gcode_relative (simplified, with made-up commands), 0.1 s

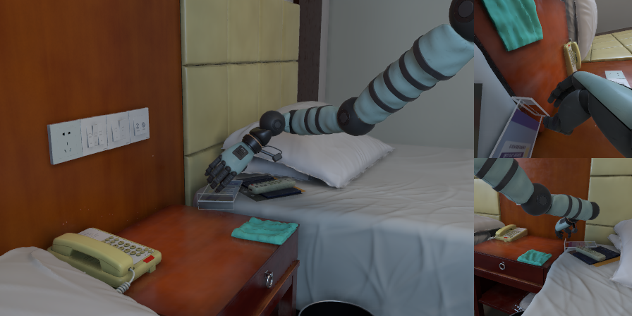R 626 -144 632, 66 -5 -75, -3 100 -9, 27, tips 15 25 124, 22 68 126, 5 68 126, -13 68 121, -33 69 110. Base. Camera 43 991 1007, 41 -88 -22, -91 -42 0

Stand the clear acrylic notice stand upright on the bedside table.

G91 G1 X1.0 Y-0.3 Z-7.0 A0.0 B0.0 C0.0 S27.2
